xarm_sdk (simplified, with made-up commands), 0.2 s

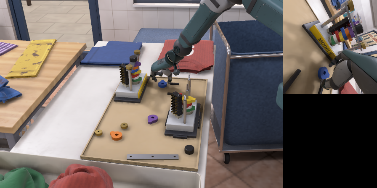R 223 -650 36, -27 -21 -94, 63 -78 -1, 31, tips 15 15 124, 15 79 126, 6 44 74. Base. Camera 932 547 805, -38 -77 -52, -88 48 -5
arm.set_servo_cartesian([223.0, -650.3, 36.1, -179.7, 19.9, 39.1])
arm.set_gripper_position(278)
arm.move_thumb(15.0, 14.8, 124.5)
arm.move_index(14.8, 78.9, 125.7)
arm.move_middle(6.3, 43.7, 73.8)
base.move(0.0, 0.0, 0.0)

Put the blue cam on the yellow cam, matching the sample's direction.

arm.set_servo_cartesian([222.8, -650.3, 24.3, -179.7, 19.9, 39.1])
arm.set_gripper_position(280)
arm.move_thumb(14.8, 15.0, 124.5)
arm.move_index(14.8, 78.7, 125.7)
arm.move_middle(6.3, 43.8, 73.6)
base.move(0.1, 0.0, 0.0)
